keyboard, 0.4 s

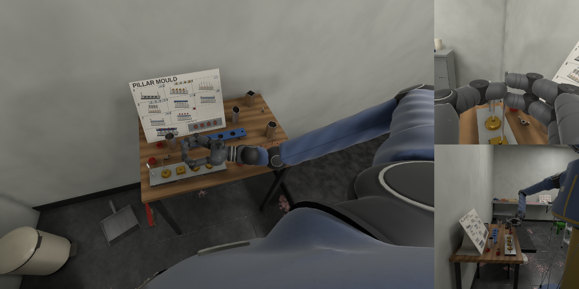R -137 601 417, -100 -1 9, 9 -1 100, 0, tips 0 -11 158, 15 7 160, -15 7 160. Head -22 53. Camera 783, 0 81 59, 100 0 0

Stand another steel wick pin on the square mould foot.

> a26 f23 s3
